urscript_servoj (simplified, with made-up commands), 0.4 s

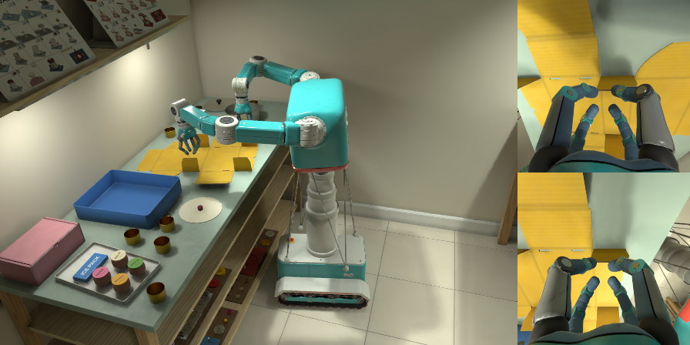R joints 95 51 -71 117 101 -90 -49, 381 -125 120, 0 0 -100, -72 70 0, 27, tips 0 -23 122, 17 0 121, 0 18 121, -18 0 121. L joints 96 29 -71 49 -85 99 84, 589 133 119, -8 0 -100, 73 68 -6, 29, tips 0 23 122, 20 0 121, 0 -19 121, -19 0 121. Torso joints 336. Base. Camera -28 1883 1084, 15 -84 -52, -99 -13 -8
right: servoj([1.6561, 0.8889, -1.2321, 2.0482, 1.7640, -1.5778, -0.8588])
right: rq_move(200)
right: set_thumb([0.000, -0.023, 0.122])
right: set_index([0.017, 0.000, 0.121])
right: set_middle([0.000, 0.018, 0.121])
right: set_ring([-0.018, 0.000, 0.121])
left: servoj([1.6824, 0.5012, -1.2305, 0.8607, -1.4821, 1.7310, 1.4604])
left: rq_move(196)
left: set_thumb([0.000, 0.023, 0.122])
left: set_index([0.020, 0.000, 0.121])
left: set_middle([0.000, -0.019, 0.121])
left: set_ring([-0.019, 0.000, 0.121])
set_torso([0.336])
set_base([0.000, 0.000, 0.0000])

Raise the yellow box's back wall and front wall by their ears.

right: servoj([1.6561, 0.8881, -1.2310, 2.0485, 1.7654, -1.5783, -0.8629])
right: rq_move(182)
right: set_thumb([0.000, -0.025, 0.122])
right: set_index([0.024, 0.000, 0.123])
right: set_middle([0.000, 0.025, 0.123])
right: set_ring([-0.025, 0.000, 0.123])
left: servoj([1.6872, 0.4866, -1.2334, 0.8334, -1.4824, 1.7290, 1.5062])
left: rq_move(182)
left: set_thumb([0.000, 0.025, 0.123])
left: set_index([0.025, 0.000, 0.123])
left: set_middle([0.000, -0.025, 0.123])
left: set_ring([-0.024, 0.000, 0.123])
set_base([0.000, 0.000, -0.0002])
